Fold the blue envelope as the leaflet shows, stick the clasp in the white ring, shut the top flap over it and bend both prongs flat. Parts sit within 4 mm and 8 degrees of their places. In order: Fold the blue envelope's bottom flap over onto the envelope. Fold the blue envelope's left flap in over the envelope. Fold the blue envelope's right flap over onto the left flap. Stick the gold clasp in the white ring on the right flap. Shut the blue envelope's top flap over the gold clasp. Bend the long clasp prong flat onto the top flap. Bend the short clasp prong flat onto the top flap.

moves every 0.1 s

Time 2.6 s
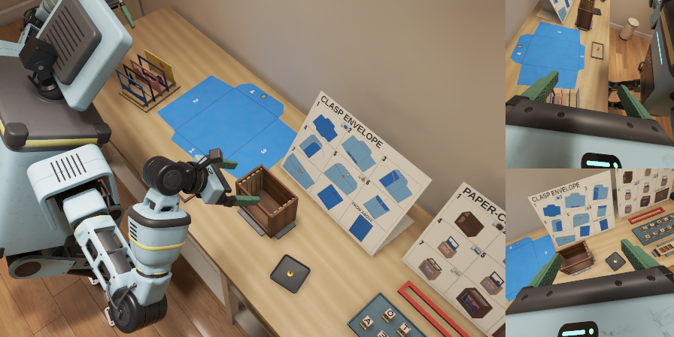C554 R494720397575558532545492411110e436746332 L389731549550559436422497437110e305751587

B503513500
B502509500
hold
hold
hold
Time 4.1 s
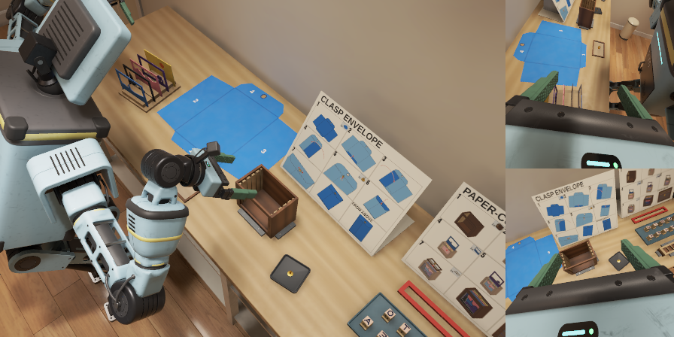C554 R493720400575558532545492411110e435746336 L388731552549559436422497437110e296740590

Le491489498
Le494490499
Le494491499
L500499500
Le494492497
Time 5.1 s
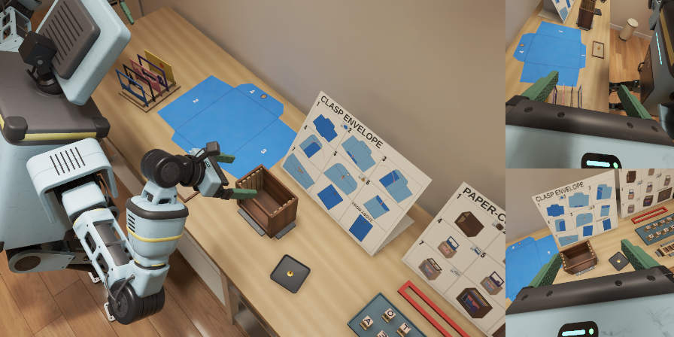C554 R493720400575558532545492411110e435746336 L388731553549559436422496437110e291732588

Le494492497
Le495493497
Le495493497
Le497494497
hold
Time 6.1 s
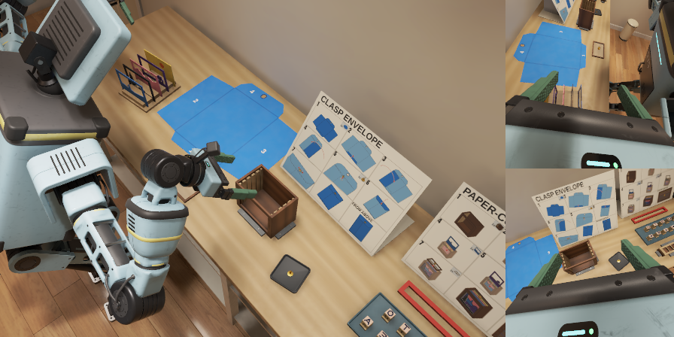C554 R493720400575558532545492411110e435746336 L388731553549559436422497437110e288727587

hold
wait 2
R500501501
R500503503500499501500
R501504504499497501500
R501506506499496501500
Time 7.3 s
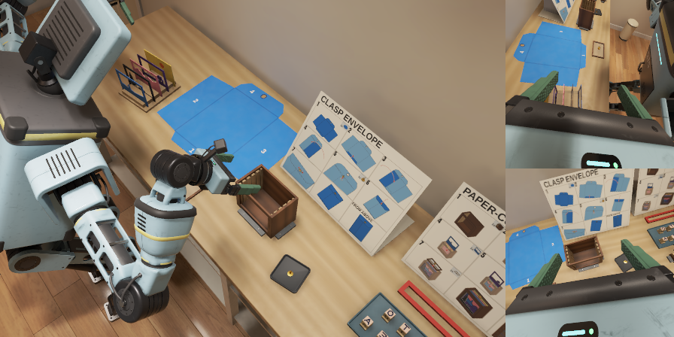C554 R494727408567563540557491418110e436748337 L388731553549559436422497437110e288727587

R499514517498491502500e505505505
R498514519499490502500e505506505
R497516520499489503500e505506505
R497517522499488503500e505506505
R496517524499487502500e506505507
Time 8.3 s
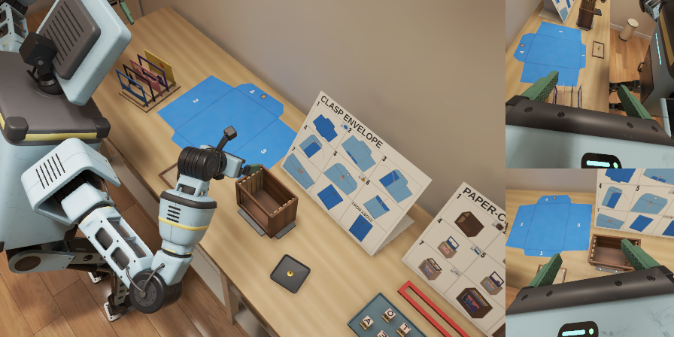C554 R489744432539570560587494451110e443754344 L388731553549559436422497437110e288727587

R486518530500484502500e508505509
R485518530500484502500e509504510
R484517530500484502500e510503511
R483516529500484502500e510502511
R481516529500484502500e510501511
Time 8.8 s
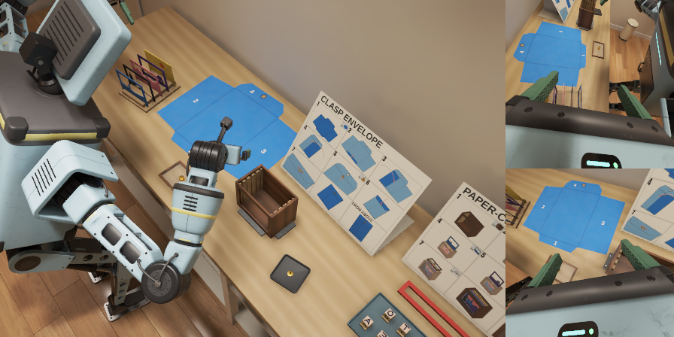C554 R480754449515572568598497481110e448755350 L388731553549559436422497437110e288727587

R480516528501484501500e509500511
R480515526501484501500e509499511
R479515524500484501500e509498510
R479515523500485501500e509497510
R479515522500486501500e509496511
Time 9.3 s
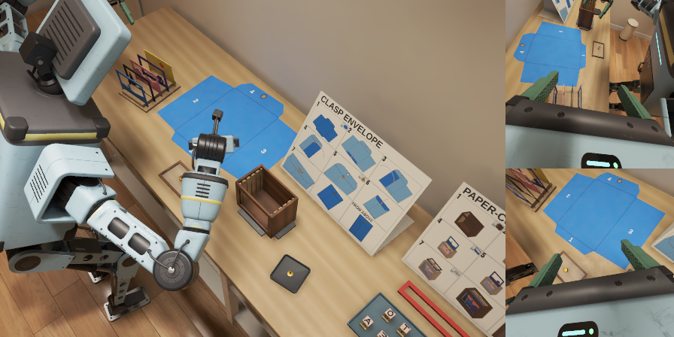C554 R469763463494572569599499510110e454754356 L388731553549559436422497437110e288727587

R479514519500487501500e509495512
R480514517500487501500e508494510
R480514515500488501500e508492510
R482513513500489501500e507493509
R482513512500489500500e507494509
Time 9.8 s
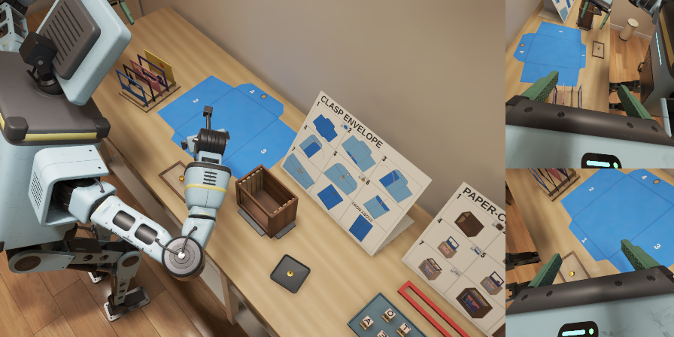C554 R458770471477572566595500532110e458751361 L388731553549559436422497437110e288727587

R484513510500490500500e506493509
R485513508499491500500e506492508
R487512506499492501500e505492506
R488512505499493500500e505493508
R489511504499494500500e504492505
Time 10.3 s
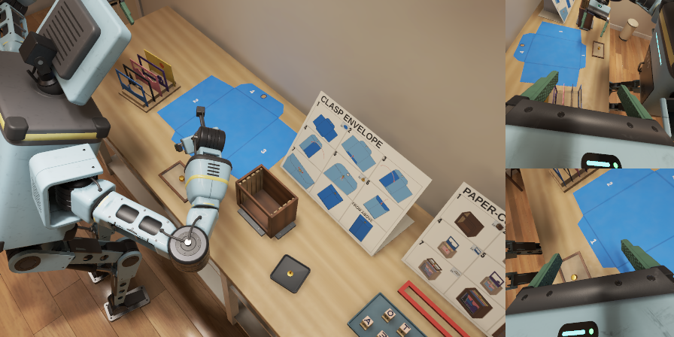C554 R451777475467573560588501547110e461747366 L388731553549559436422497437110e288727587

R490510503499494500500e504492506
R492509502499495500500e503494504
R493509501499495500500e503493505
R494508501499496500500e503494505
R496506500499497500500e502495503
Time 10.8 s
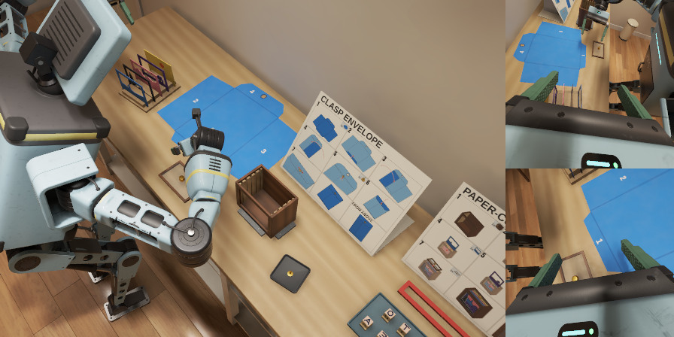C554 R447781476462574556584502554110e463744368 L388731553549559436422497437110e288727587

R496505500499498500500e501497501
R497504500500498500500e501496502
R498505500e501496503
R500502500500499500500
R500501500
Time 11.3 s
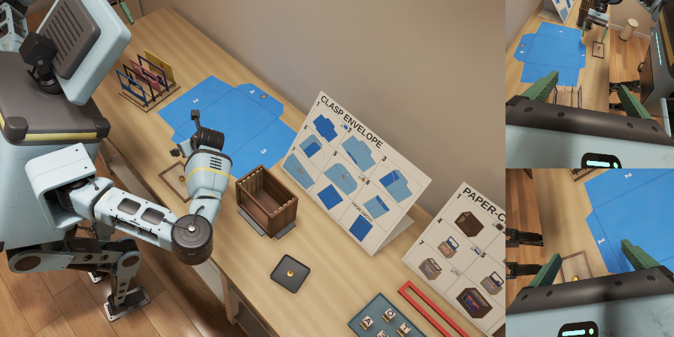C554 R446783476460574554582503557110e463742369 L388731553549559436422497437110e288727587

R499501499
hold
hold
R500501500500500500484 L510508496501495500490
R500502500500500500468 L521516493501489501476
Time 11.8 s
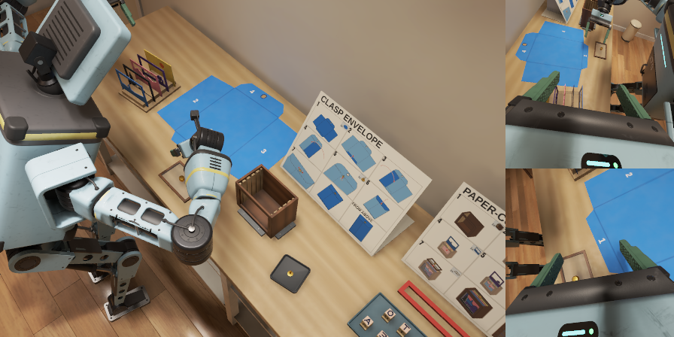C554 R446784476460574554582503557105e463742369 L389732552551559438424497435106e288727587

R500502500 L529522490502484503500e510502505
R500502500500500500472 L532525490503482503481
R500502500 L533527489503481502500
R500502500500500500482 L533526489503481502486
R500502500 L533527489502481502500
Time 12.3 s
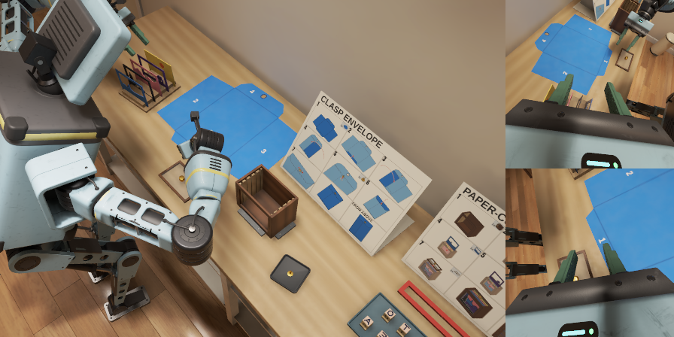C554 R445785476460574554582503557046e463742369 L407746545566564461450497413058e297725590

R500502500500500500482 L533529490502481503486
R500502500 L533531490502481503500
R500502500500500500482 L533532489502481502486
R500502500 L532533489502481502500
R500502500500500500484 L532535490502481503490
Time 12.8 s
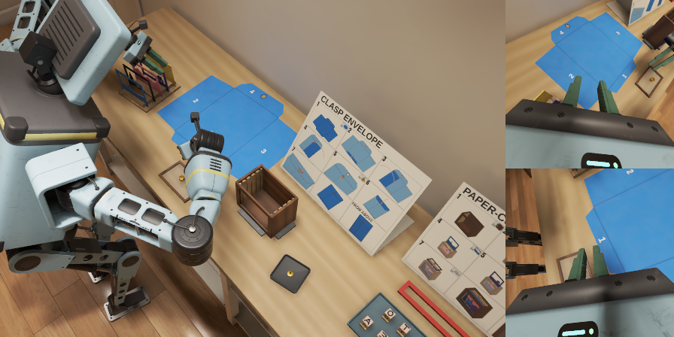C554 R445786476460574554582503557014e463743369 L422761539571568483478498402031e319719592

R500502500 L532537490501480503500e562499495
R500503501 L531538490501481502490e562504491
R499507501 L530539490501481502500
R499512500 L529540490501482503489
R498519500 L529540490501482503500
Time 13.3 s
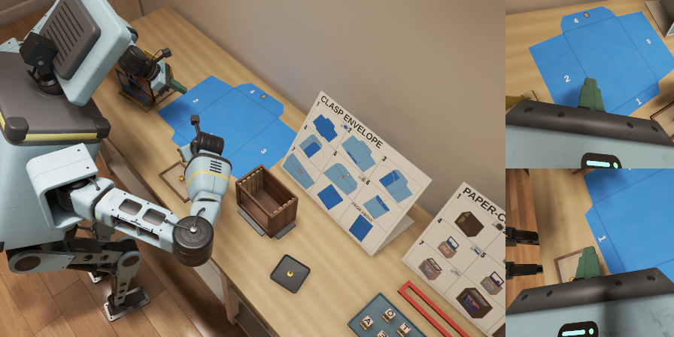C554 R445790476460574554582503557000e463744370 L440784533568573509515499401000e351724586

R498524500 L527539490501483503500e552523477
R499527501 L523536491500484502500e544520476
R499526500 L520531492500486502500
R499521500 L517527493500487502500
R500516500499500499500 L514524494500489502500
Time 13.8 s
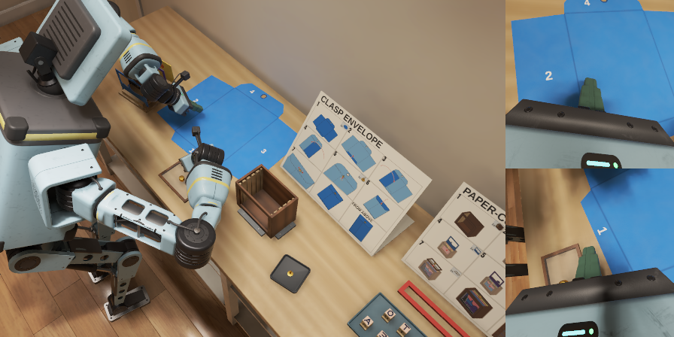C554 R445803476460574554582503557000e463750371 L451802528559576526541500409000e373735574

R500512500 L508519496500493501500
R500509499 L503514499
R500508499 L500511500
R500508499 L499510500
L499506499
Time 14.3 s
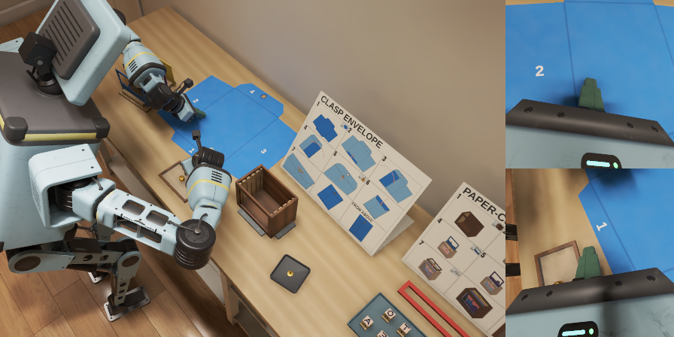C554 R445806476461574554582502557000e463751371 L453807527559576529544500410000e377740571

hold
hold
R503503503 L500507500e501499499
R506502506 L500508500
R508501508 L500509500
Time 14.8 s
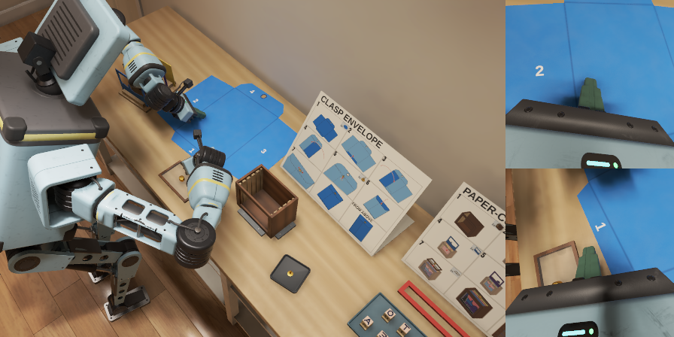C554 R446806477460575553582503557000e463751372 L453807527559575529544500410000e377740571

R508501508
R505501507
R504501504
R502500503
hold
R502499502
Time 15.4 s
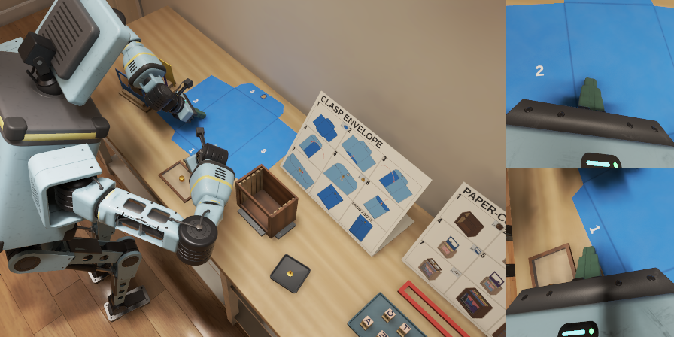C554 R447806479461575553582503557000e464752374 L453807527559575529544500410000e377740571

R502497502
R502495502
R501495501
hold
hold
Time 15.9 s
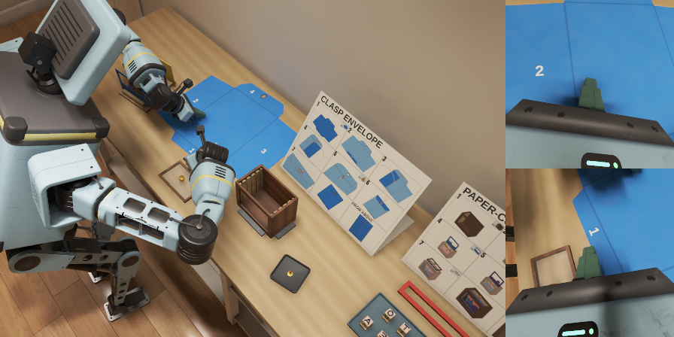C554 R448804479461575554582502557000e464751374 L453807527559575529544500410000e377740571

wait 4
R502501500
hold
hold
hold
R495499496
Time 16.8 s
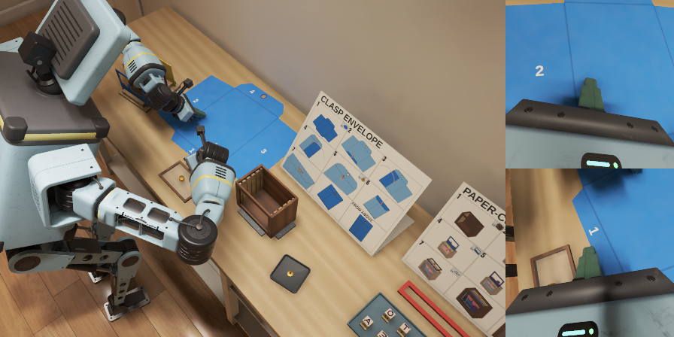C554 R448804479461575554582503557000e464751374 L453807527559575529544500410000e377740571

R491498492e498494492
R494502493
R498506497
R500509499
R501509500
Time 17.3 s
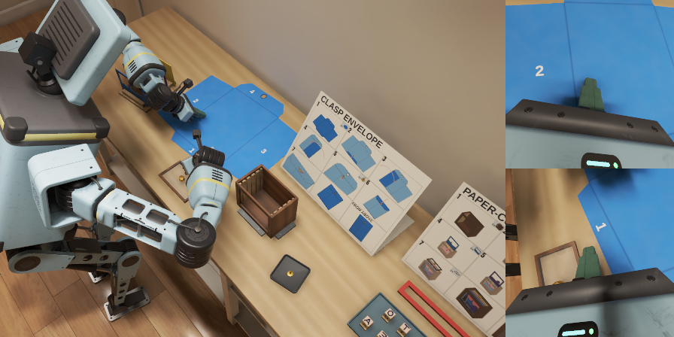C554 R445806476461575554582503557000e463750372 L453807527559575529544500410000e377740571

R502506500
hold
R501505501
hold
R502505501
R504504503
R506502505500501500500
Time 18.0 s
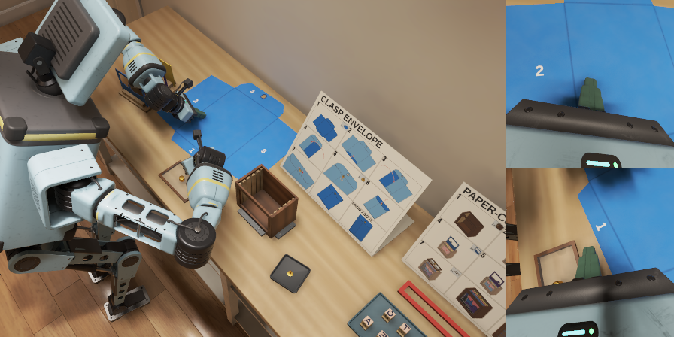C554 R445806476460575554582503557000e463751372 L453807527559575529544500410000e377740571

R508502507
R507502507
R505502506
hold
R502501503
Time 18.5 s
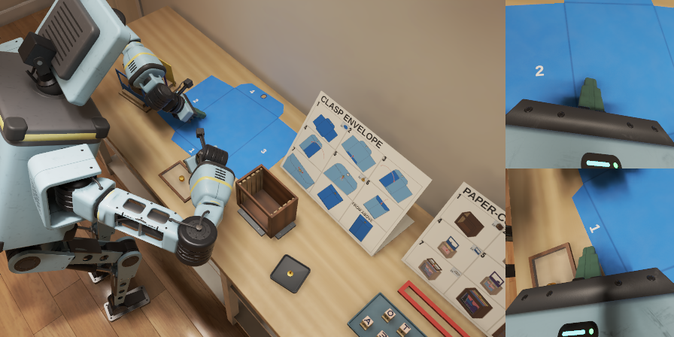C554 R447806478461574554583503556000e464751373 L453807527559575529544500410000e377740571

hold
R501499502
R501498502
R501496502
R501495502
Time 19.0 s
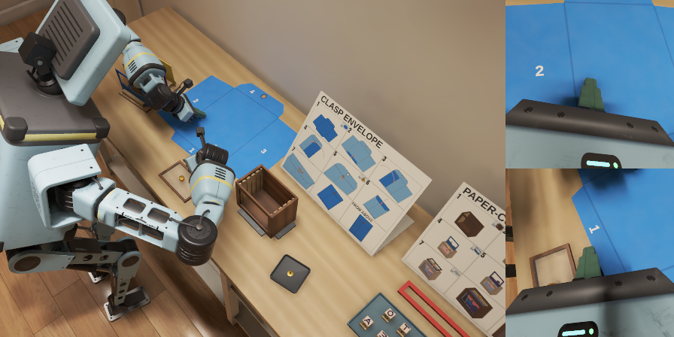C554 R448805479461575554583503556000e464751374 L453807527559575529544500410000e377740571

hold
hold
hold
R502496502
R503494503
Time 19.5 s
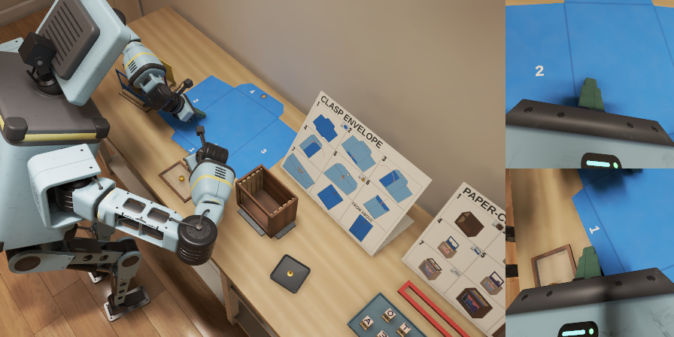C554 R448804479461575554583503556000e464750374 L453807527559575529544500410000e377740571

R504492504
R505491505
R506490507
R507491508
R508492509500502499500
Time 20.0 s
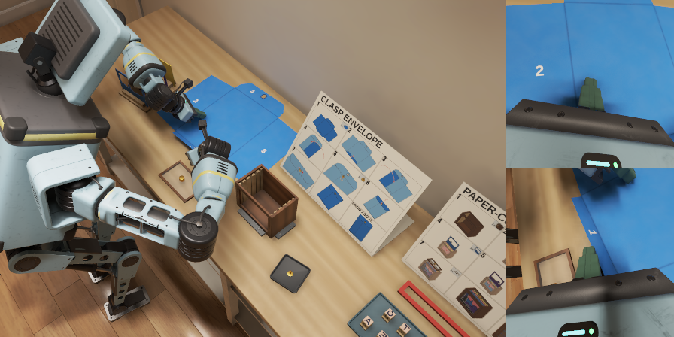C554 R450799481461575554583503556000e465749375 L453807527559575529544500410000e377740571

R509494510500503498500
R509498510500504497500
R508502510500505497500
R508505510499506497500
R508506510499506497500
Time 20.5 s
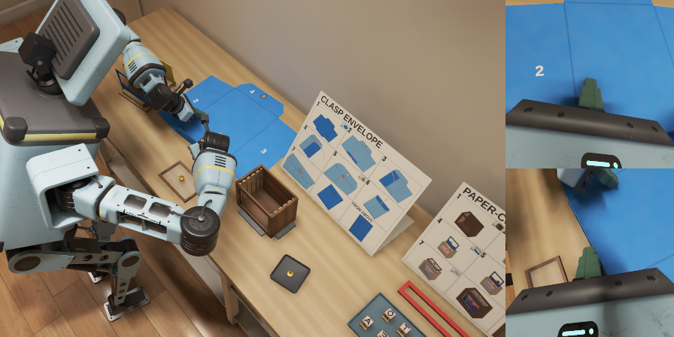C554 R454799486470577556587499549000e466748378 L453807527559575529544500410000e377740571

R508507509499507496500
R508509509499507496500e503495508
R507511508499507496500e502498506
R506513505499506496500e501501505
R504511498
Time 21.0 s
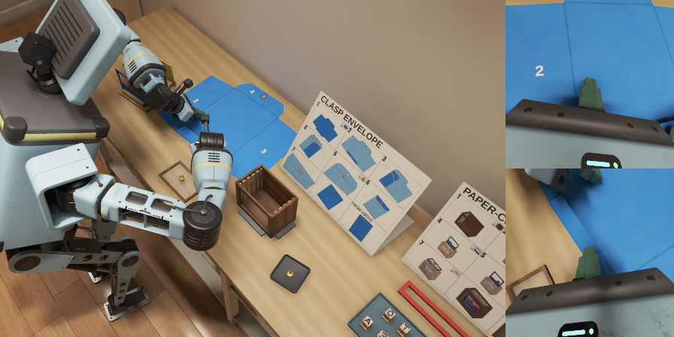C554 R457804489482580558592493538000e467747382 L453807527559575529544500410000e377740571

R503508492
R501505492500501500500
R499504494
R498506497
R500508498
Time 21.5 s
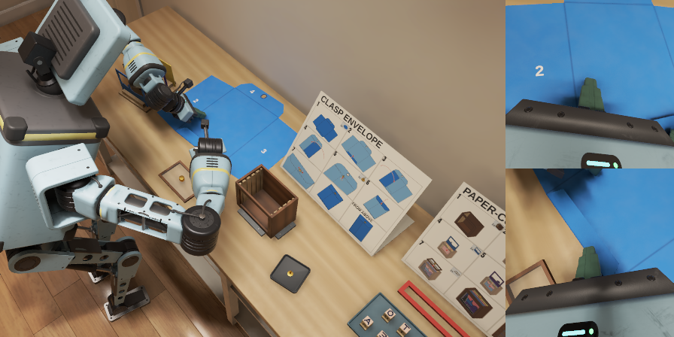C554 R457806486483579558592492537000e467748379 L453807527559575529544500410000e377740571

R500510498
R501512498
R501513497
R501514497
hold
hold
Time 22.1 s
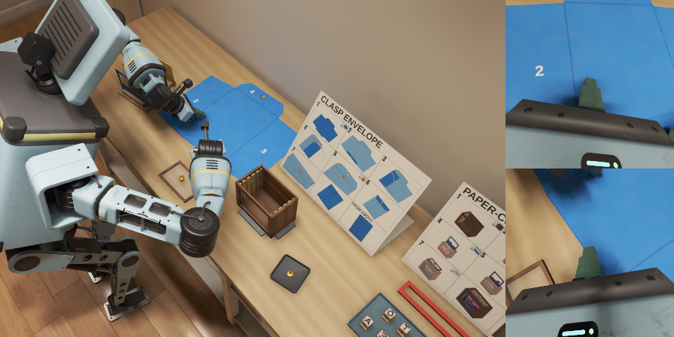C554 R457806486483578560592491537000e466749378 L453807527559575529544500410000e377740570

L500500501
L501491504499500503500
L507482514499499503500
L513480525498498503500
L517486535498496504500e493485506
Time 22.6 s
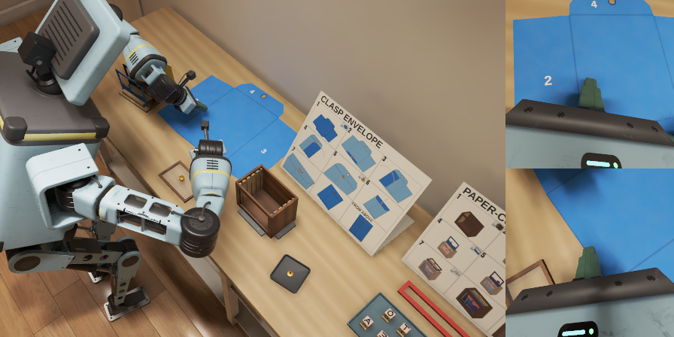C554 R457806486483578560592492537000e466749378 L454802531557577529545500411000e375736573

L519493542497495506500
L520496545497495506500
L519499545497495506500
L516500545497494506500
L510500546497494506500
